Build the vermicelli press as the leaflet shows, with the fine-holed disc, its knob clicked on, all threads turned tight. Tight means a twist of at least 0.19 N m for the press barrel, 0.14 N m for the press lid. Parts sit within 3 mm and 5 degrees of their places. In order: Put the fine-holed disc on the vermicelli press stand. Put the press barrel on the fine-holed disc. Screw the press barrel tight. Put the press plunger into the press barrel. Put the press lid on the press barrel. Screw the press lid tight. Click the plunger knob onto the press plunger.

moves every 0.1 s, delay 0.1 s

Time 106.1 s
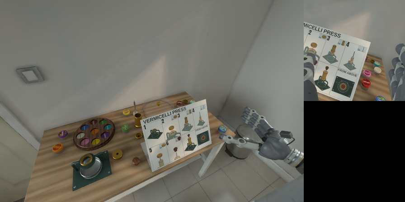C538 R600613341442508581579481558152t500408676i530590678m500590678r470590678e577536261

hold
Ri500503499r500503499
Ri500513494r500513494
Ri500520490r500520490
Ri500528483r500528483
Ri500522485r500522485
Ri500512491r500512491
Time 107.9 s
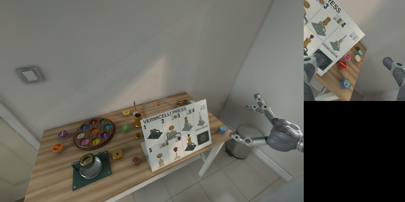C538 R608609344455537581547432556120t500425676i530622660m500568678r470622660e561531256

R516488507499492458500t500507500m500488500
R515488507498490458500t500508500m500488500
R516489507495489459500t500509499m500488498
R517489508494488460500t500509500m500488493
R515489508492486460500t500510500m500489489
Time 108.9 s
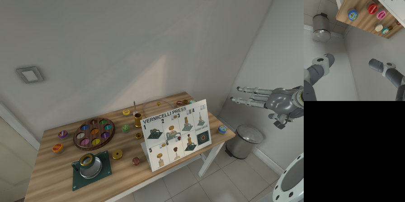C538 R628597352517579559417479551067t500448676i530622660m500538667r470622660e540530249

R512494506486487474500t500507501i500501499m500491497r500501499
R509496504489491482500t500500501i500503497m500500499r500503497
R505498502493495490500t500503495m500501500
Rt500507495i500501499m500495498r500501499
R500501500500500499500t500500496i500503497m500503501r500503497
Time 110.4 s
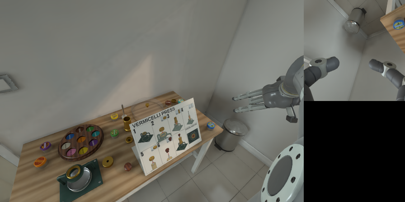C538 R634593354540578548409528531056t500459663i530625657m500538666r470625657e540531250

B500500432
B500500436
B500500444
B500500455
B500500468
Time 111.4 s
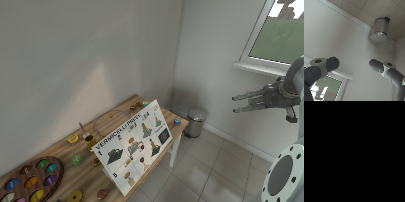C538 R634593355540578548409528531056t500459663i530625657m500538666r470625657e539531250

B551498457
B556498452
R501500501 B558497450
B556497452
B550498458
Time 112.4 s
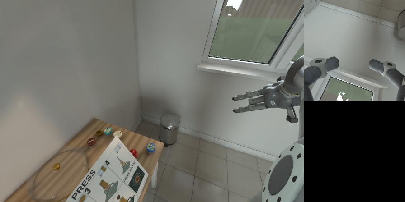C539 R634594354540578548409528531056t500459663i530625657m500538666r470625657e539531249

B500500515
B500500523
B500500530
B500500536
B500500542
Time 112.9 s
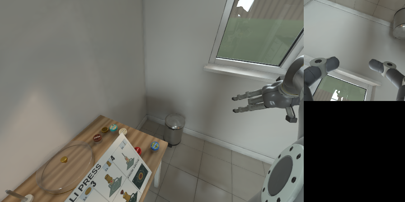C538 R634593355540578548409528531056t500459663i530625657m500538666r470625657e539531250

R499500501 B500500549
B500500555
B500500560
B500500564
R500500500 B500500569
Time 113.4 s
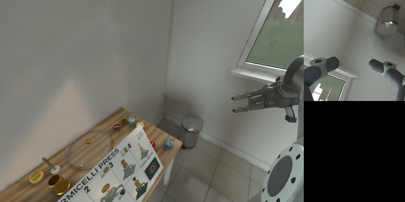C538 R634593355540578548409528531056t500459663i530625657m500538666r470625657e539531249

B500500573
B500500576
B500500578
B500500580
B500500581
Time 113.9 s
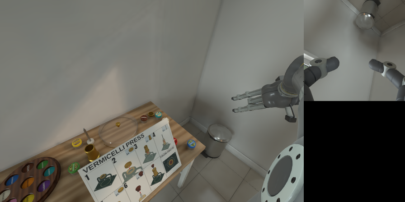C538 R634593355540578548409528531056t500459663i530625657m500538666r470625657e539531249

B500500581
B500500581
B500500581
B500500580
B500500577
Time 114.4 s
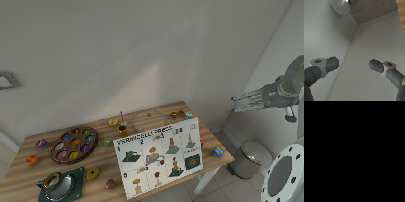C538 R634593355540578548409528531056t500459663i530625657m500538666r470625657e539531250

B500500575
B500500571
B500500567
B500500562
B500500557
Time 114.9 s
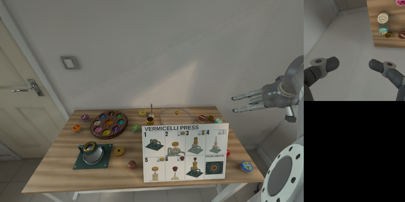C538 R634593355540578548409528531056t500459663i530625657m500538666r470625657e539531250

B500500552
B500500546
B500500539
B500500533
R501500499 B500500526
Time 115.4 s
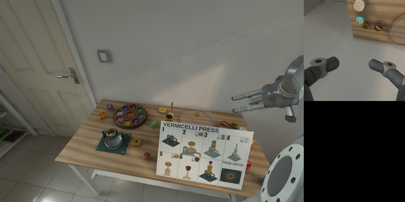C538 R634593355540578548409528531056t500459663i530625657m500538666r470625657e539531250

B500500519
B500500512
R501500500
hold
hold
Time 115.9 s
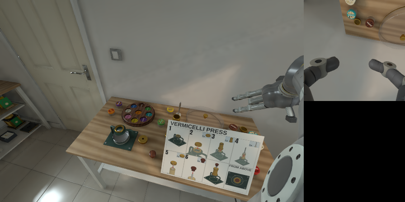C538 R634593354540578548409528531056t500459663i530625657m500538666r470625657e539531250

hold
hold
R505508505502507505500
R511517511504515511500
R517526517508522515500
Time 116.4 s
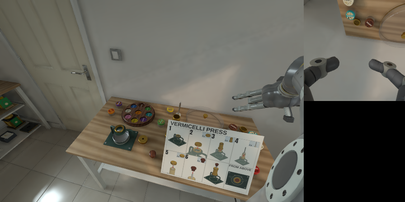C538 R636596356539579547410522538056t500459663i530625657m500538666r470625657e541530251

R519531519512528517500
R518533519513529516500
R518533520514528514500
R518532520515528513500
R518533519515528514500
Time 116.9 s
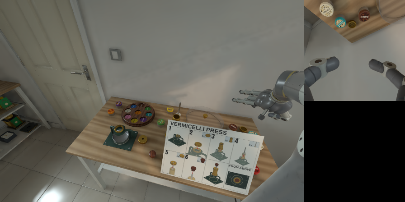C538 R646613367538581545441484579056t500459663i530625657m500538666r470625657e558531260

R518535520514528515500
R519537521513529517500
R521540523513532519500
R522542523510534521500e535521535
R521541523503532522500
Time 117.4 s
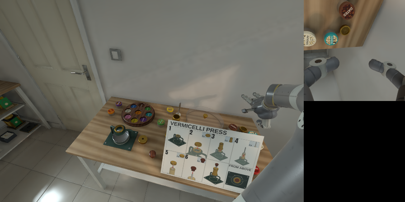C538 R657634379537583543504453588056t500459663i530625657m500538666r470625657e575537274

R520537520497529522500
R515531517493523520500
R512525513490518518500
R510521510489515515500
R508520509490512512500
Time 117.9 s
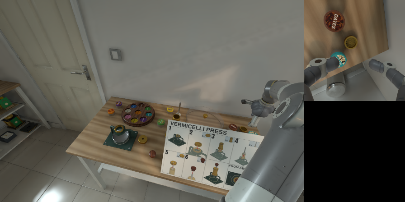C538 R665652387516597519559475577056t500459663i530625657m500538666r470625657e593556298

R507518508490511511500
R506517506491509509500
R504519505493506507500
R502513503496503504500
hold
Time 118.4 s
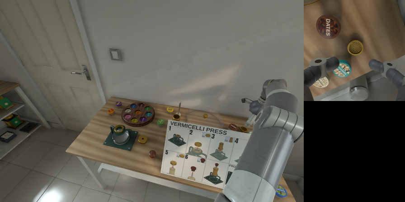C538 R668663390500600500574500567056t500459663i530625657m500538666r470625657e604583315

hold
hold
hold
hold
R500512501500502500500t500501499m500499499
R501526503499504500500
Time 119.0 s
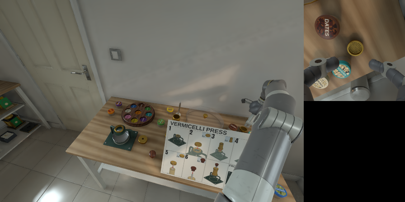C538 R668663391500600500574499567056t500459663i530625657m500538666r470625657e604583315

R502533503499503500500t500501499
R501532502500502500500
R500525500
R500518500
R500508500
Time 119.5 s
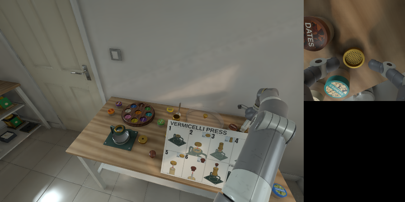C538 R669678392500600499577500564054t500460662i530625657m500537665r470625657e606590318

hold
hold
hold
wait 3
R499500501
hold
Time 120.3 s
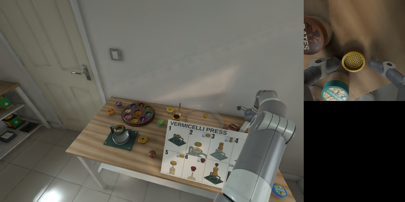C538 R668680392500600500577500564054t500460662i530625657m500537665r470625657e606590318

hold
hold
R500502499t500504495m500496495
R500505499
R500505499t500504496m500496496
R500504500t500502499m500497499
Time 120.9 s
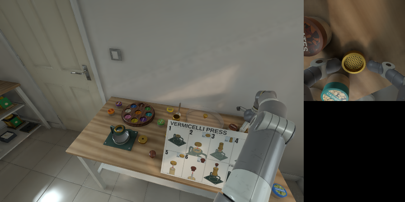C538 R668682392500600500577500564046t500464658i530625657m500533661r470625657e606591318

R500503500501500500500m500495500
R500503500t500498503m500498499
Rt500501503i500496503m500494498r500496503
Rt500505501i500493506m500491496r500493506
R500497500t500507500i500493506m500490496r500493506
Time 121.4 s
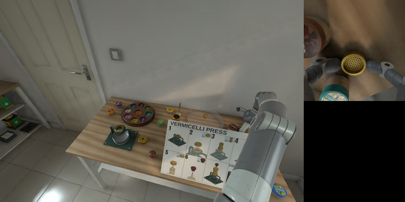C538 R668683392500600501577500564044t500464659i530622659m500531660r470622659e607591318

R500492500t500507498i500492506m500489496r500492506
R500481500t500508496i500492506r500492506
R497470499500498500500t500507495i500492506m500490497r500492506
R485460499500493500500i500492505r500492505
R471456498500488500500i500492505r500492505
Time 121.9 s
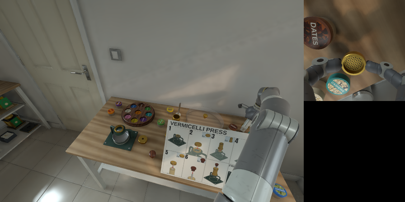C538 R667673391500600500575500566042t500465658i530611668m500530659r470611668e605587317

R459458498500483500500i500492505r500492505
R452465497499479500500i500492504r500492504
R448472496499477500500
R444475496499476500500e476465481
R443478496499475501500i500495502r500495502
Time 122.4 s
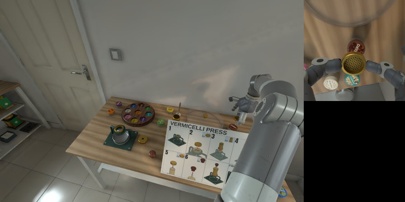C538 R642653390501600501546499589042t500465658i530599674m500530660r470599674e592564309

R443481496499475501500
R442484496500475501500
R441485496500475501500
R442486496499474500500
R442487496499474500500
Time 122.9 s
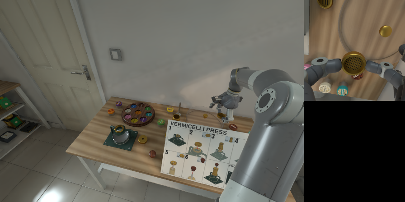C538 R607643387501600501494499600042t500465657i530595676m500530660r470595676e576547297

R441489496499475501500
R442490496499475501500
R442491497500474501500
R441491496500474500500
R441491496500474500500
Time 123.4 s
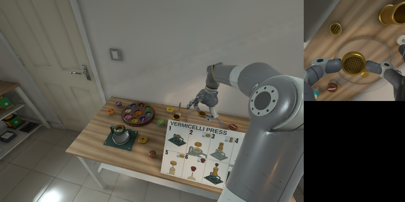C538 R574638385501600501446500584042t500465657i530595676m500530660r470595676e565541290

R441493496499474501500
R441495496499474501500
R441495496500475500500
R441495496500475500500
R441496496500474501500
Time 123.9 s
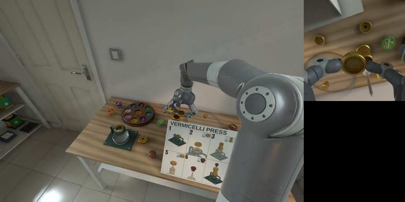C538 R541635383501600501412501548042t500465657i530595676m500530660r470595676e558539289

R441497496499474501500e493503509
R440498496500474500500
R441499497500474501500
R440500496500474501500
R441501496500474500500
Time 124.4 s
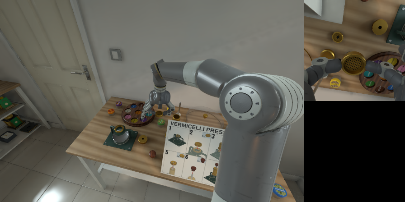C538 R511634381501600500400501503042t500465657i530595676m500530660r470595676e553541294

R440502496500474500500
R441503496500474501500
R441505496500474501500
R441508496500474501500
R442511496500475501500
